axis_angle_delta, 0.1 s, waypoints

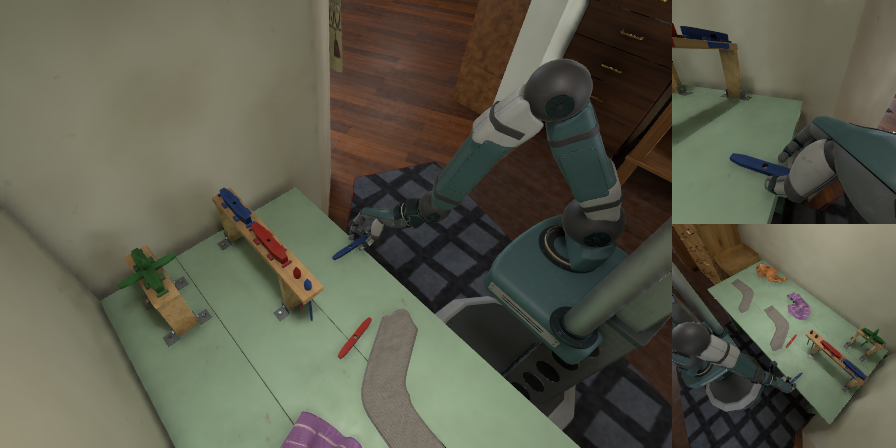R 427 349 14, 0 62 -79, 100 0 0, 14, tips 16 27 125, 16 67 126, 7 43 73. Base. Camera -32 755 854, 50 -37 -78, -59 -81 0

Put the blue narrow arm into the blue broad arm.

position: 0.0 -0.7 0.2; rotation: 0.03 0.14 0.99 0.7; gripper: 1.8; thumb: -0.2 -0.4 0.0; index: 0.0 0.1 0.0; middle: 0.0 0.0 -0.1
base: 0.0 0.0 0.0
